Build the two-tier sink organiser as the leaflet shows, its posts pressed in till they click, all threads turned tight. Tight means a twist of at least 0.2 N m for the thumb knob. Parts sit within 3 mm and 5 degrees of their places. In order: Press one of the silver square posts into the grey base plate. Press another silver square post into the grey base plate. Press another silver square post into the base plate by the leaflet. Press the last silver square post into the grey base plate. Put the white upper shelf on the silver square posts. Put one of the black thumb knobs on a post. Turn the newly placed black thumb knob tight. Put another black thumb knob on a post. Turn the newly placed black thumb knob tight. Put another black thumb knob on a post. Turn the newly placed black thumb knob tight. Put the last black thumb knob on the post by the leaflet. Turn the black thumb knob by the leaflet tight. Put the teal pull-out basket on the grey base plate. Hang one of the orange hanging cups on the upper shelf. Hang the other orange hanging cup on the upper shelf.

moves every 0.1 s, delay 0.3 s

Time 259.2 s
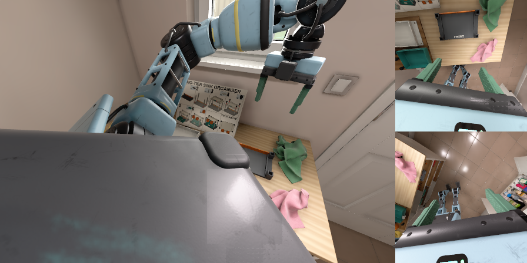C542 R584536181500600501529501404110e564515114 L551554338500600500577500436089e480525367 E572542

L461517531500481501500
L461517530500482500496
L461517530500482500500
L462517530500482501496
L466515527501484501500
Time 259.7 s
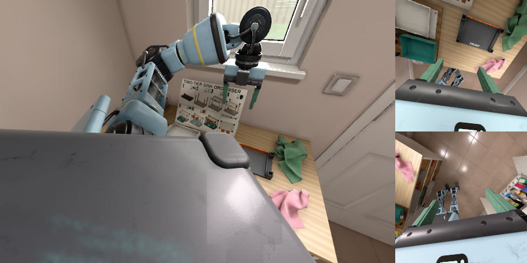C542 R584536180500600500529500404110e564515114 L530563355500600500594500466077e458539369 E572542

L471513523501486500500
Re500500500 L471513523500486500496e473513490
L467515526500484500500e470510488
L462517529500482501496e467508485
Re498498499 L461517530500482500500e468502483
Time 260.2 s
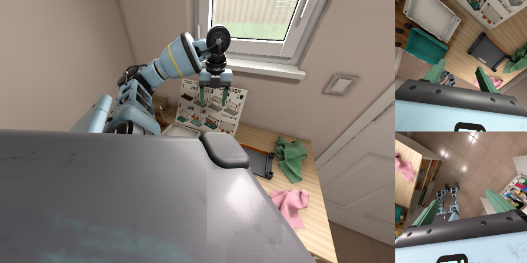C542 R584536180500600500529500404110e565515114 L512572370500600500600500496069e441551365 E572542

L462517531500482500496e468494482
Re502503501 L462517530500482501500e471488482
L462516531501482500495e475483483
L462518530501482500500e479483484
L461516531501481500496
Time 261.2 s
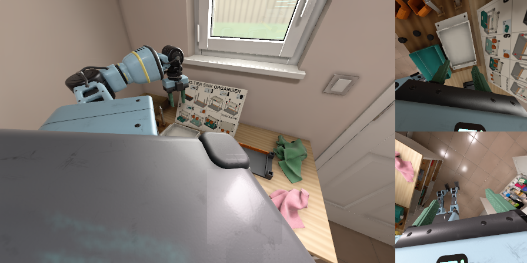C542 R584536180500600500529500404110e564515114 L470590403500600500580500560048e415545350 E572542

L462517530501482500496e504503504
L462517530500482500500e507503506
L467515526500484500500e510503509
L482509515501491500500
L496503505
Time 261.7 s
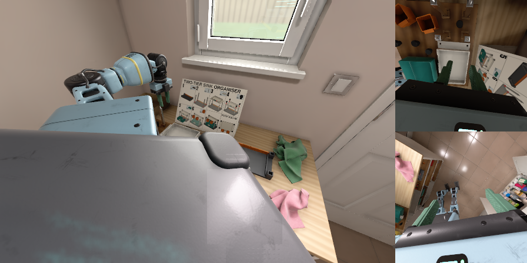C542 R584536180500600500529500404110e564515114 L449599420500600500555500584040e417547351 E572542

hold
L501500499500500501500
L501500500
hold
L500505500
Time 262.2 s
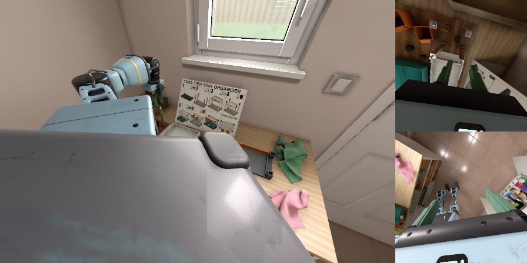C542 R584536180500600500529500404110e564515114 L442602426500600500545499589040e418547352 E572542

L499521499500501500500
L499534500
L499537501
L500536500e503512503
L500534500
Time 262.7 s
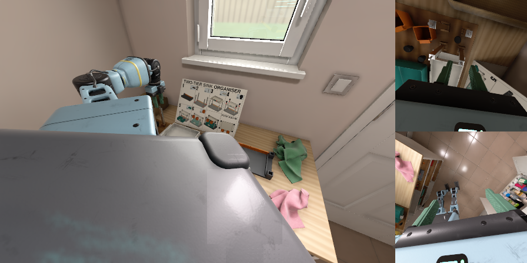C542 R584536180500600500529500404110e564515114 L442608425500600500545500589040e419548352 E572542

L501529500
L500517500
hold
hold
hold
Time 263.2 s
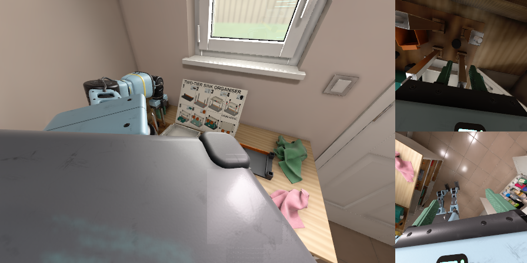C542 R584536180500600500529500404110e565515114 L442627425500600500545500589040e421553354 E572542

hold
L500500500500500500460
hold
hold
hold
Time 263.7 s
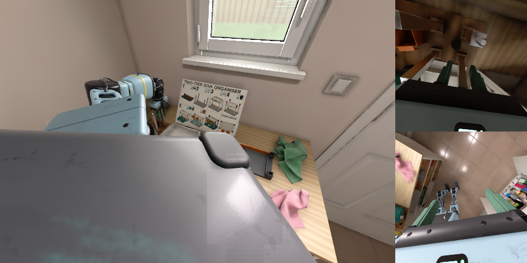C542 R584536180500600500529500404110e565515114 L442627426500600500545500589037e421553354 E572542

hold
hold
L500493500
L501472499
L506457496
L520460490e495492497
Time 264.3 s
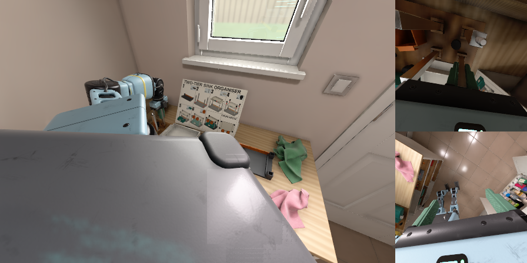C542 R584536180500600500529500404110e565515114 L442627426500600500545500589013e421553354 E572542

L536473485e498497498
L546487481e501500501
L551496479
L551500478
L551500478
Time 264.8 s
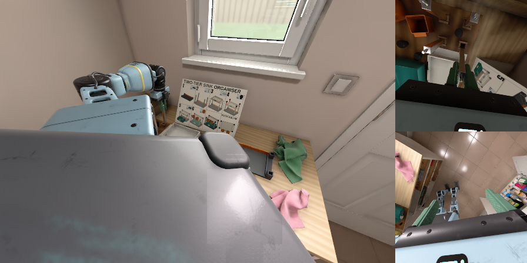C542 R584536180500600500529500404110e564515114 L453609421500600501545500589013e418549352 E572542

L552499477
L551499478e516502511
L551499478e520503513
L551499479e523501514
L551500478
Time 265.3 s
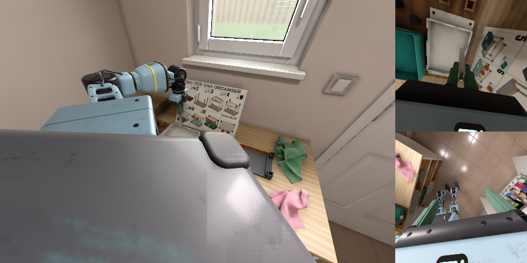C542 R584536180500600500529500404110e564515114 L481609408499600500545500589013e425548357 E572542

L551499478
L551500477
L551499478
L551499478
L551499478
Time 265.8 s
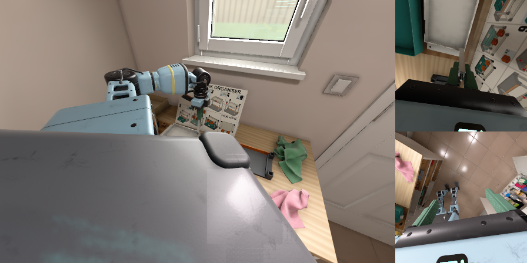C542 R584536180500600500529500404110e565515114 L508609396500600500545500589013e441548365 E572542

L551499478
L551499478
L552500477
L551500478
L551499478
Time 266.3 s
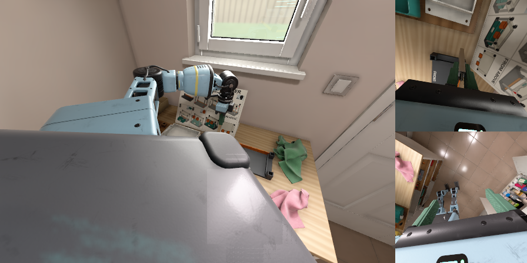C542 R584536180500600500529500404110e565515114 L536609384500600500545500589013e463548370 E572542

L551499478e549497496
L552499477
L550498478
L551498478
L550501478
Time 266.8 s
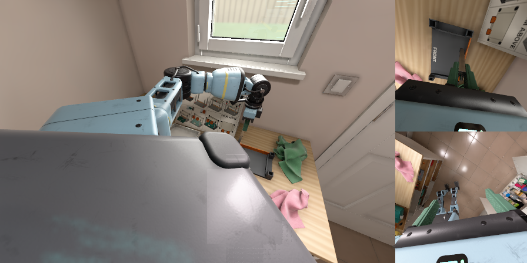C542 R584536180500600500529500404110e564515114 L563608371499600500545500589013e489547368 E572542

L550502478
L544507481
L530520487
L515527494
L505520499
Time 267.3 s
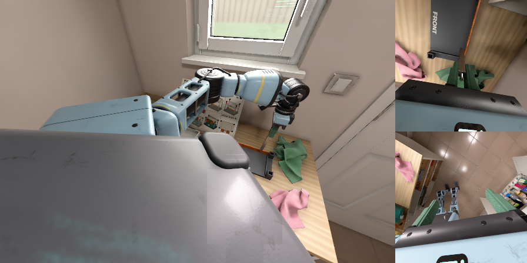C542 R583535180500600500529500404110e564515114 L590608359500600500545500589013e516548357 E572542

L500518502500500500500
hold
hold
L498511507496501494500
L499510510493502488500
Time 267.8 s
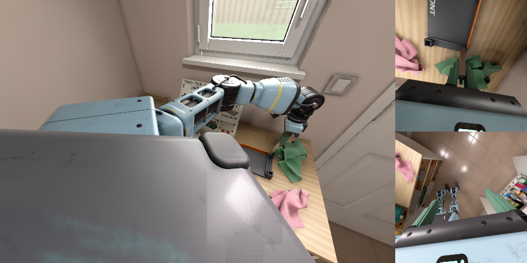C542 R584536180500600500529500404110e565515114 L598613356501600500545500589013e521551354 E572542

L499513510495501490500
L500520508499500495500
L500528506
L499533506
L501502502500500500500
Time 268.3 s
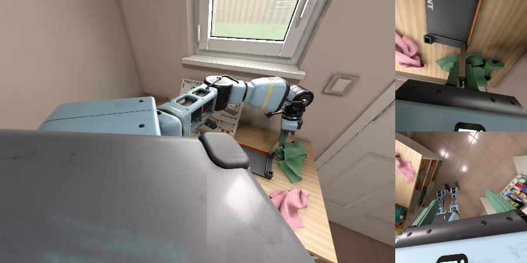C542 R584535180500600500529500404110e565515114 L598613357512599491547503588014e516553357 E572542

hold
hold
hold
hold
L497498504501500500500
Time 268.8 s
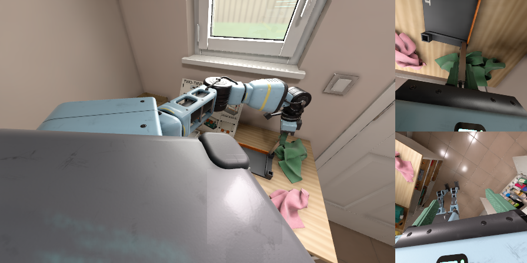C542 R583535180500600500529500404110e564515114 L598615356513599490546503589013e515553357 E572542

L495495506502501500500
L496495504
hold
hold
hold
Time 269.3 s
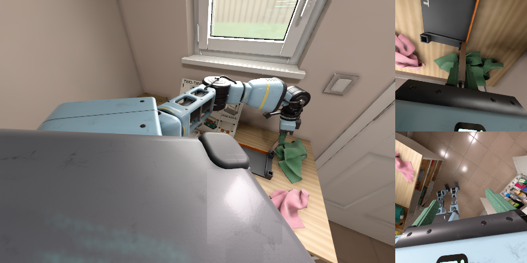C542 R583535180500600500529500404110e564515114 L597614358513599492547501588013e513552358 E572542

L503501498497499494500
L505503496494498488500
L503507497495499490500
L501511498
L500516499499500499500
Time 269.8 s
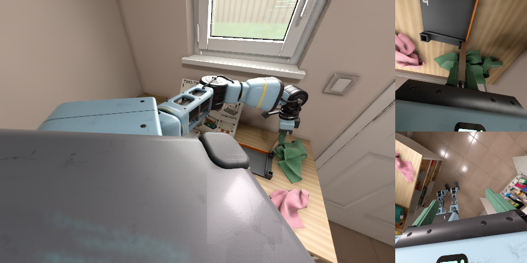C542 R583535180500600500529500404110e564515114 L598614357521597489546500589013e510554360 E572542

L500519500
L500517500
L500514500
L500513500
L500516500
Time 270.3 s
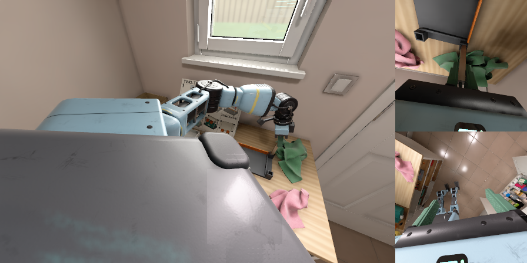C542 R583535180500600500529500404110e564515114 L598621357525596486546501589013e508557360 E572542

hold
L500516501
hold
hold
L500508501
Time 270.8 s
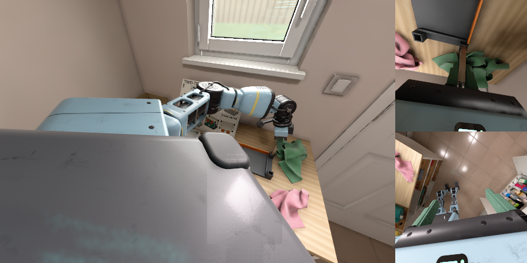C542 R584536180500600500529500404110e565515114 L599622357526595486546500589013e509558360 E572542

L499503501
L500499501
L500497501
L500496501
hold
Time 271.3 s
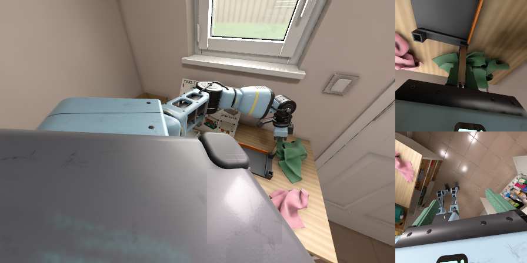C542 R583535180500600500529500404110e564515114 L598622357526595486546500589013e508558360 E572542

hold
hold
L499502500
L499505500500500502527
hold
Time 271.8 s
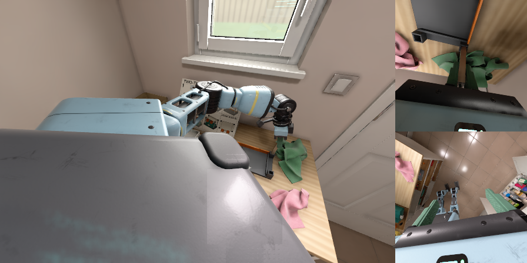C542 R583535180500600500529500404110e564515114 L599622357527595486546500589013e508558360 E572542

hold
hold
L500498500
L500478499
L498458500
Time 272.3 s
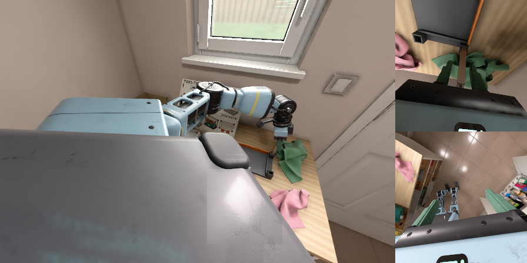C542 R583535180500600500529500404110e564515114 L599623357525596486546501589040e509558360 E572542

L489451504
L477459506501500501500
L463475512501500502500
L452492515501500503500e457492514
L448500516501500503500e453494513
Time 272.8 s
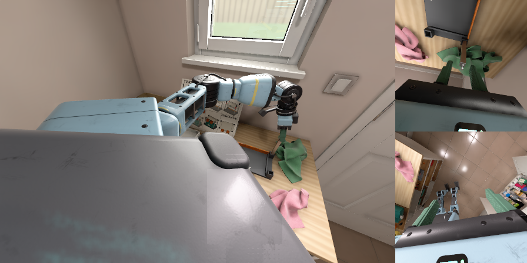C542 R584535180500600500529500404110e564515114 L594604358525596487546500589040e503551363 E572542

L447501516501500502500
L447502516501500503500
L447500516501500503500
L447502516501500503500
L447501517501500503500
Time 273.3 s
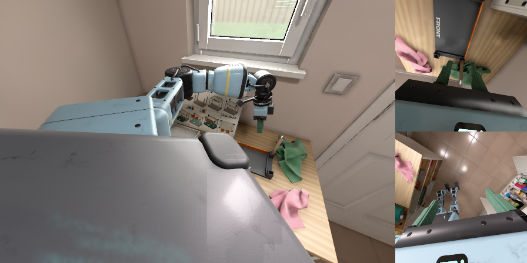C542 R583535180500600500529500404110e564515114 L566601367521597490545500589040e478548370 E572542

L448500516501500503500
L447501516501500503500
L447501516501500503500
L447501516500500503500
L448500516500500503500
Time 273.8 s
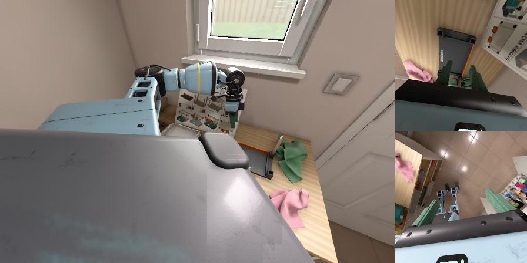C542 R583535180500600500529500404110e564515114 L538602376517598492545500589040e453547368 E572542

L447501516501500503500
L448501516502500503500e465499483
L448500516e467501482
L448500516501500502500e469499481
L447501516501500503500e471497480
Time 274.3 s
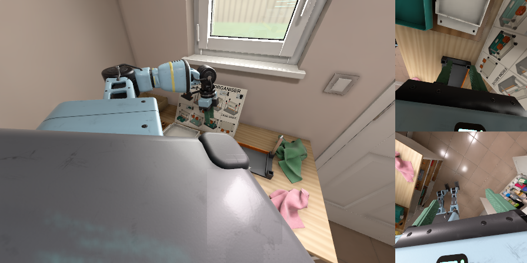C542 R583535180500600500529500404110e564515114 L509602385512599494545500589040e431545360 E572542

L447502516501500503500e474498480
L447500516501500503500e476498480
L447500516501500503500e479498481
L447500516501500503500e481498482
L448500516502500503500e483498483
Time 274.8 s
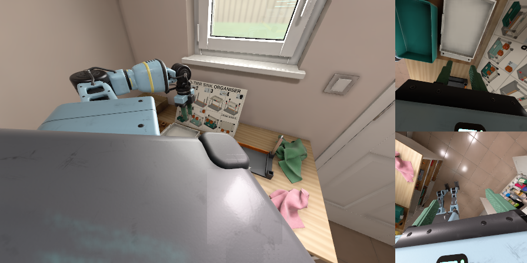C542 R583535180500600500529500404110e564515114 L481602394508600496545500589040e416545350 E572542

L448501516e486498485
L447501516501499503500e489498487
L448500516501499503500e491498489
L448500516502500503500e492499490
L451500515e494499493
